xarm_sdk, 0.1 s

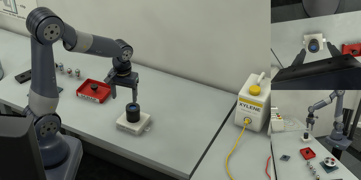R 298 -256 1016, 1 0 -100, 21 98 0, 76. Base. Camera -1058 -537 2150, 77 13 -62, 15 -99 -3
arm.set_servo_cartesian([297.7, -255.9, 1016.1, -179.9, 0.6, 167.7])
arm.set_gripper_position(587)
base.move(0.0, 0.0, 0.0)

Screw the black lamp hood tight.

arm.set_servo_cartesian([288.9, -247.2, 1022.9, -180.0, 0.4, 167.7])
base.move(-0.2, 0.0, 0.0)
